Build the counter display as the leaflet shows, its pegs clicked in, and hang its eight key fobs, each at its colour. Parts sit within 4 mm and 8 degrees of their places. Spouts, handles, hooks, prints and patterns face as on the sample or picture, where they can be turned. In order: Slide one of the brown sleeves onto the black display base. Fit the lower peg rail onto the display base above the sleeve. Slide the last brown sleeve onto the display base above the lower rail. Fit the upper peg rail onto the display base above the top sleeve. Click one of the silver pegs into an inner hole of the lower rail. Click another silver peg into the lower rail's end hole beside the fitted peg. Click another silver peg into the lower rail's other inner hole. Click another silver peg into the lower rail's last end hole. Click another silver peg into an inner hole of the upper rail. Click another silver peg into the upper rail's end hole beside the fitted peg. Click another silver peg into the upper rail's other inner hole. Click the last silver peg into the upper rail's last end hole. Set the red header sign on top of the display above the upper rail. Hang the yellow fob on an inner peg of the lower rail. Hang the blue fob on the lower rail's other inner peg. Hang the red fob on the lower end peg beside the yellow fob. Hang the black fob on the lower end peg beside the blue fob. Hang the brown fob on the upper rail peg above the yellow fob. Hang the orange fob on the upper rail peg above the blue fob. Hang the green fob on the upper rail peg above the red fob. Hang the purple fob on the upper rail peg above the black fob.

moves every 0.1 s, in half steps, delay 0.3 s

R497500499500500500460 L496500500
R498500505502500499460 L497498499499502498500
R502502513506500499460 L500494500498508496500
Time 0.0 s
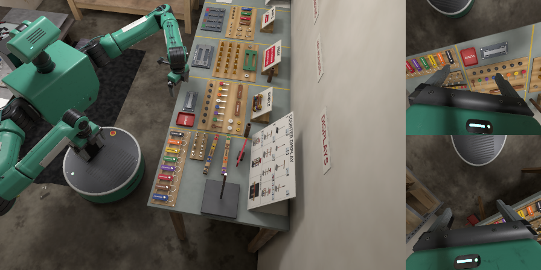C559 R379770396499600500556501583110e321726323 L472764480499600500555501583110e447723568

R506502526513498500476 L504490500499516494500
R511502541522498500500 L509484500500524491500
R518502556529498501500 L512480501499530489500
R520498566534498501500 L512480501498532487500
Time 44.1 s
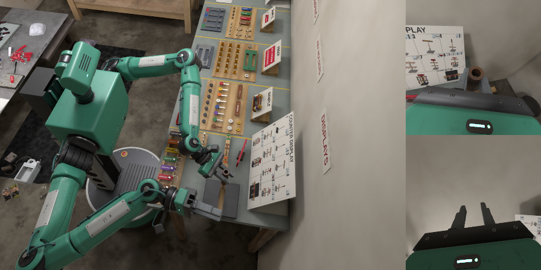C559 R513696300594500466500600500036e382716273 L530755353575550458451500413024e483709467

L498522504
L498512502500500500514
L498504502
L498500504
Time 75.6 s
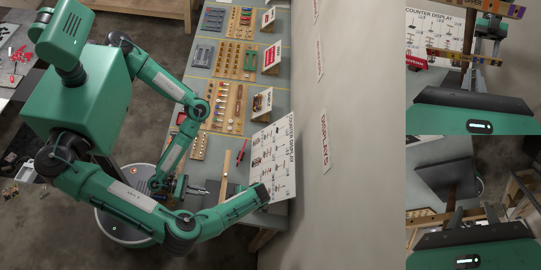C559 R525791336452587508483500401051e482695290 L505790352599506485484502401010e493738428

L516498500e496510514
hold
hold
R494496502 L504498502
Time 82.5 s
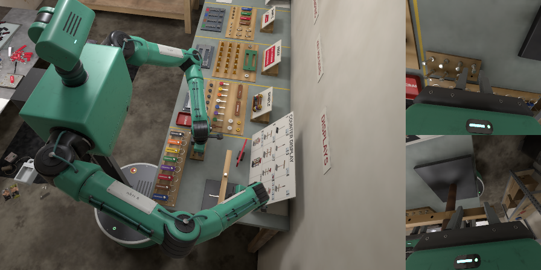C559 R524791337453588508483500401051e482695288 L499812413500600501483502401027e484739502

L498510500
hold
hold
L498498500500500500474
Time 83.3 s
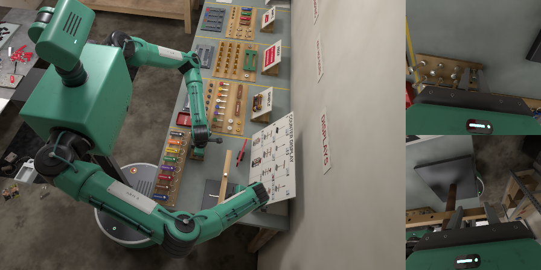C559 R524791337453588508483500401051e482695288 L498819413500600502483502401011e482742501

L498486498
L500472498
L502452488498500490500
L501436476495500480500
L501432466495500472500
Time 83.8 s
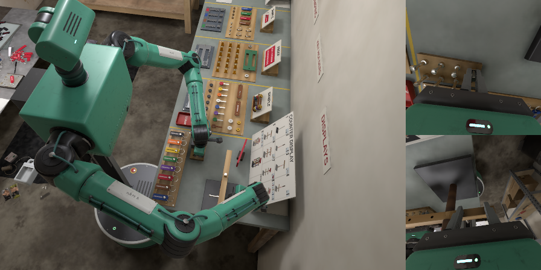C559 R524791337453588508483500401051e482695288 L498817413500600502483502401010e482742501

L505434458495500466500
L505436454493500464500
L505438454493500464500
L504446450495500462500
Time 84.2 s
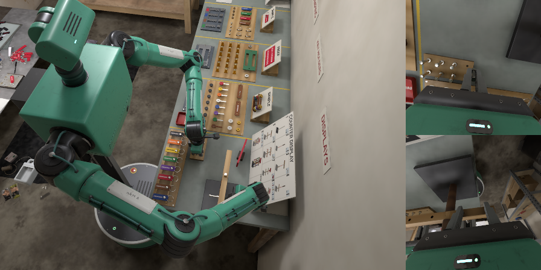C559 R524791337453588508483500401051e482695288 L499804407517599498483501401010e485740500

L502454444495500462500
L502466436493500464500
L502476430493500464500
L502482426495500462500
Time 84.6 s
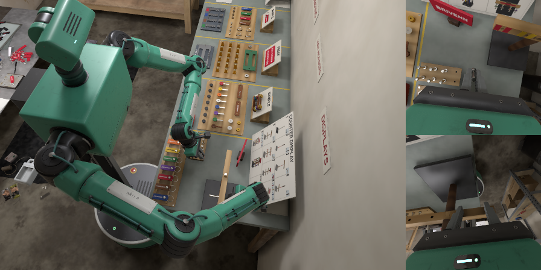C559 R524791337453588508483500401051e482695288 L501791396544590494483502401010e488741492

L500484424495500462500
L500484424493500464500
L498484426493502464500
L498484426493502464500
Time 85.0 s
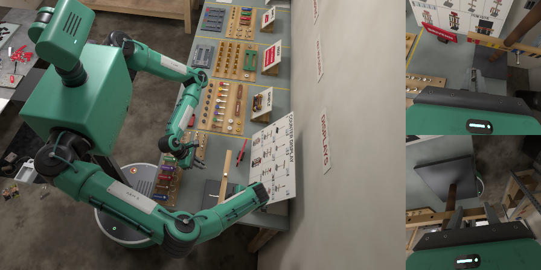C559 R524791337453588508483500401051e482695288 L502786380567574490484502401010e490745476

L498486426493500464500
L498490426493500464500
L498496428493500462500
L496504432495500462500
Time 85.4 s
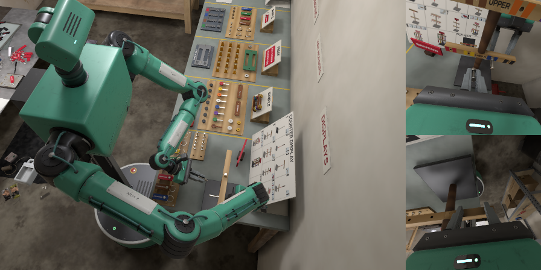C559 R524791336453588508483500401051e482695288 L502783363585552487484502401010e490748458

L496514436495502464500
L496522440493502466500e472506429
L500526444493500468500e460516437
L515522454495500474500e457522459
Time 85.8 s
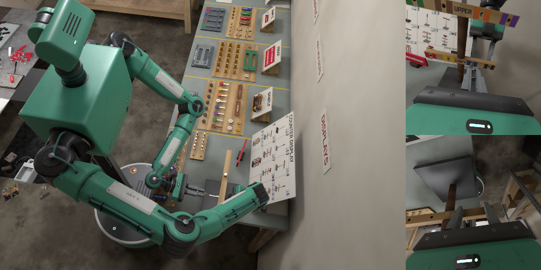C559 R524791336453588508483500401051e482695288 L502784347596525485484502401010e486750440

L527516469497502482500e473512475
L532508485
L528502495
L516498500
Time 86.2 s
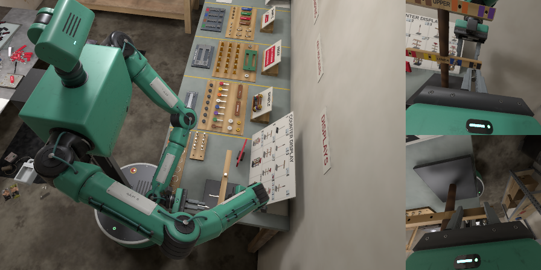C559 R524791336453588508483500401051e482695288 L504789335599502485484502401010e477754426

hold
hold
hold
R498498502
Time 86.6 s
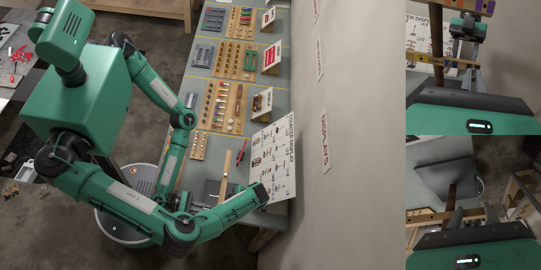C559 R524791336453588508483500401051e482695289 L509790333599500484484502401010e477753424

hold
L500498504
hold
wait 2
L500498502500500498500
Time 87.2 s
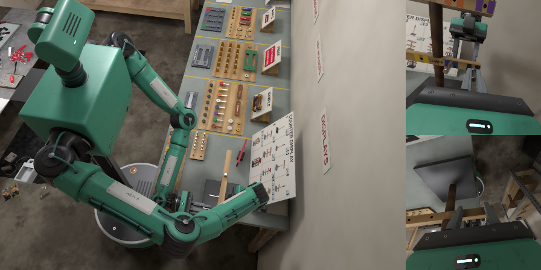C559 R524791336453588508483500401051e482695289 L510790333599500484484502401010e477753425

R498498504 L502500504
L504500502
L506498502
L506496502
L508498502
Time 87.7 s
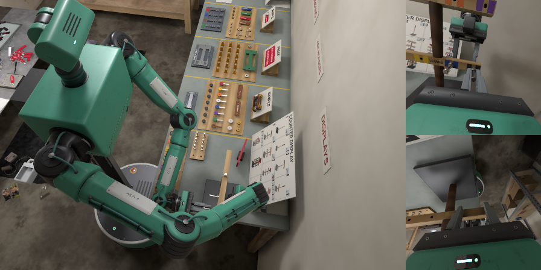C559 R524791336453588508483500401051e482695289 L510790333599500484484502401010e477753425

R496498502 L510498500
L512498500
R490500504 L512498500
R486500504498500502500 L514496502
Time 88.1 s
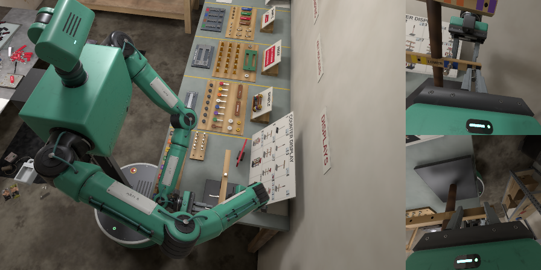C559 R524791336453588508483500402051e482695289 L512790333599500484484502401010e478753425

R484500504 L518496499
R480500505 L520496499
R478502505 L524496499498498498500
R474504507 L528496501
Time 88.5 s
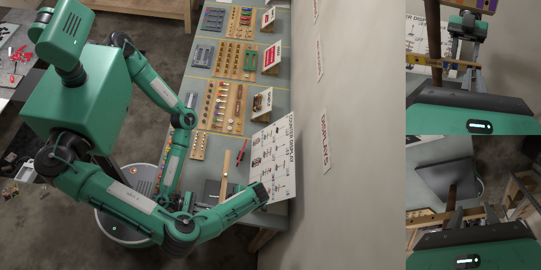C559 R524791336454588508483500401051e482695289 L513790333599500484484502401010e478753424

hold
hold
R480504507 L514496506
R486504504 L508496506
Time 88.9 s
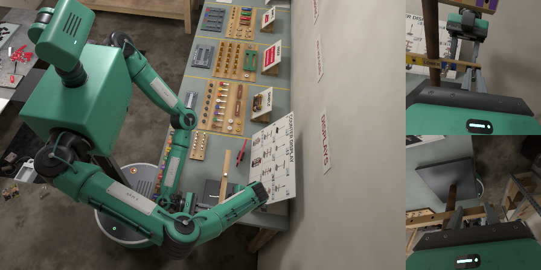C559 R524790336455589507483500401051e482694288 L514790332599499484484501401010e478752424

R490502504 L502496506
R494500504 L498496506
L496496506
hold
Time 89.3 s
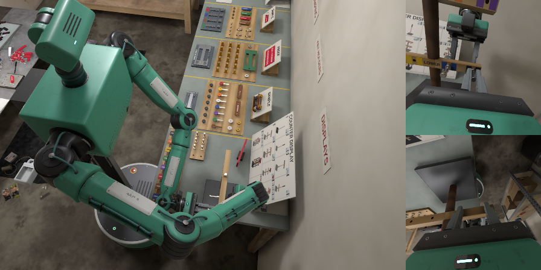C559 R524791336454588507483499401051e482695288 L514790332599499484484501401010e478753424

hold
hold
R502486502e506492510 L500498504500500500514
R510474502 L496498504
R522460511 L482498507
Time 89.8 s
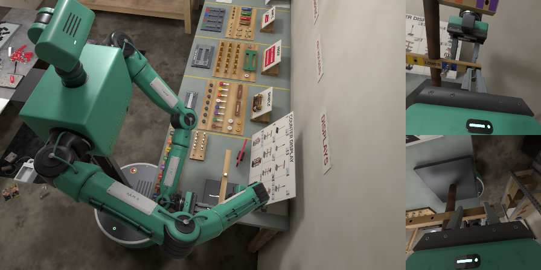C559 R524791336453588508483499402051e482696289 L514790333599499484484502401010e478753424

R527454523 L464500509
R525466547 L451500520500498504500
R520482573e526506561 L445504532502498510500e499510522
R519492589502500500500e528512573 L457508547505500520503
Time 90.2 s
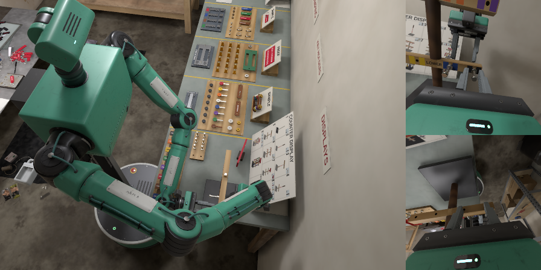C559 R527786337452588508483499401051e483693290 L513790333599499484484502401024e478753425

R517496596e526514579 L476510559505500526500
R513502588500500500500 L488512566505500532500
R506508576 L492512570505500534500
R498518556500500500500 L494514570505500534500
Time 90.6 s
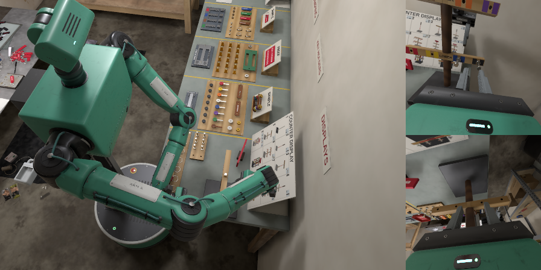C559 R532781351452587508483500401051e488693302 L502791339598508484484502401027e477756430

R489524538 L494514570507500536500
R483530521 L492514570507498536500
R480530509e500518510 L492514570505498534500
R484524502e498512506 L492514570507500534500
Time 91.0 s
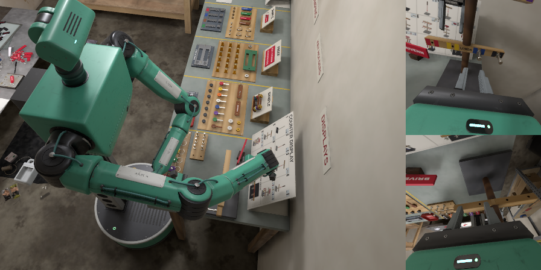C559 R534784368452587508483500401051e491697315 L500795355593533485483502401027e481756447

R490514502 L490512570507500534500
R494506500 L490512570507500536500
L490514572507498536500
L490512570505498534500
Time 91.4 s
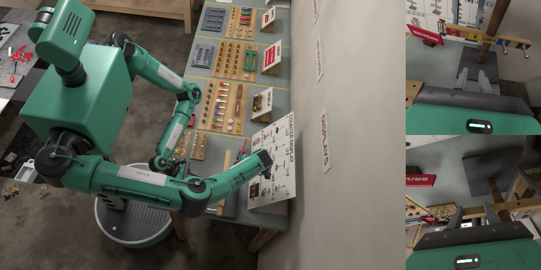C559 R531790371452587508483500401051e491700317 L499798371580558488483502401027e483755464

L488512570505500534500
L488510570507500536500
L488510570507500536500
L488510570507500536500
